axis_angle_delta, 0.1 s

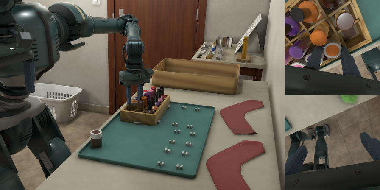R 310 -301 269, 0 0 -100, 0 -100 0, 110. L 309 281 65, 1 0 -100, -58 -82 0, 35. Base. Camera 886 -786 520, -43 84 -33, 89 46 2

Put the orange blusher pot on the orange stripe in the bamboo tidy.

right position: 0.0 0.0 0.0
left rotation: 0.41 0.90 0.13 0.1; gripper: 4.5
